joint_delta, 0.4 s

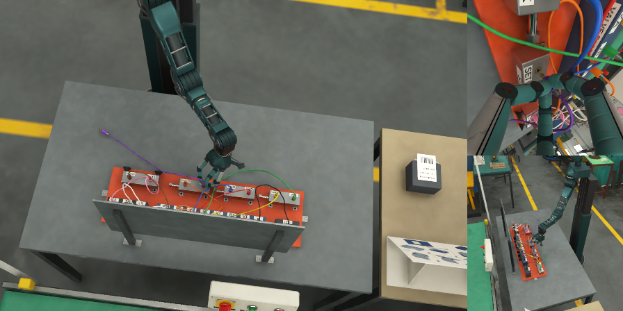R joints -38 34 64 -2 -98 68, 549 248 80, 58 -34 -74, 65 -36 67, 1, tips 0 0 148, 11 7 151, -12 7 151. Torso joints 773. Base. Camera 1204 323 1927, -39 1 -92, -13 99 6

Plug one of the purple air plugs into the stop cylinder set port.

R502509467503518507515t500514490i473485480m527485480 B500500500
